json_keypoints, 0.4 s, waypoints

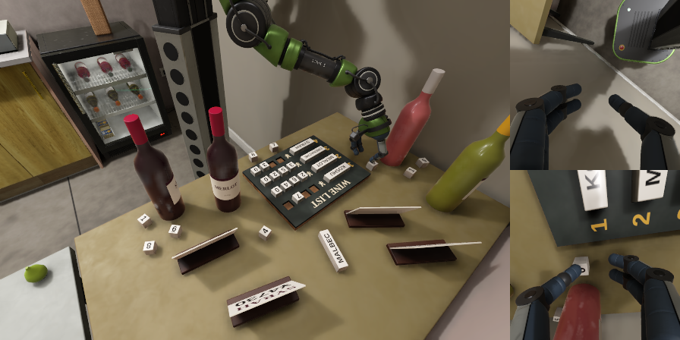R 618 -146 872, 10 10 -99, -83 56 -3, 36, tips 0 -27 145, 12 26 147, -12 26 146. L 119 225 1044, 32 0 -95, -95 0 -32, 36, tips 0 27 145, 12 -26 146, -12 -26 146. Base. Camera 516 -819 1389, -28 64 -72, 92 40 -1
{"right": {"points": [605.2, -157.5, 991.2, 640.8, -161.6, 873.3, 594.4, -130.3, 871.5], "thumb": [0.0, -27.0, 145.4], "index": [11.5, 26.2, 146.5], "middle": [-11.5, 26.2, 146.5]}, "left": {"points": [80.1, 224.8, 1157.9, 92.5, 224.8, 1035.3, 145.5, 224.8, 1053.5], "thumb": [0.0, 27.2, 145.1], "index": [11.5, -26.2, 146.3], "middle": [-11.5, -25.8, 146.2]}, "base": [0.0, 0.0, 0.000]}

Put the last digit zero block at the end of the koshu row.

{"right": {"points": [633.9, -158.6, 983.4, 673.1, -161.3, 866.5, 626.5, -129.8, 863.8], "index": [11.5, 26.5, 146.5], "middle": [-11.5, 26.4, 146.5]}, "left": {"points": [79.9, 224.8, 1157.8, 92.6, 224.9, 1035.2, 145.4, 224.8, 1053.4], "thumb": [0.0, 26.4, 145.0], "index": [11.5, -26.2, 145.9], "middle": [-11.5, -25.9, 146.1]}, "base": [-0.1, 0.0, 0.000]}
